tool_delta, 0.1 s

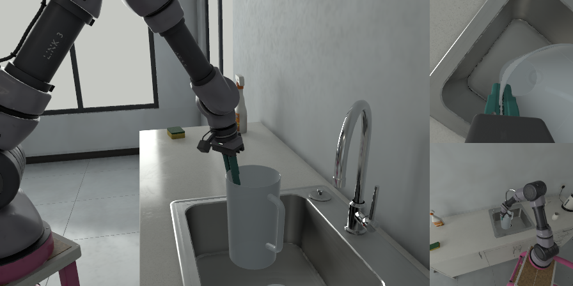R 44 429 916, 17 98 12, 69 -3 -72, 3. Camera 539, -1 33 95, 100 2 0

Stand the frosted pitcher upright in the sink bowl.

R492499539499500500497
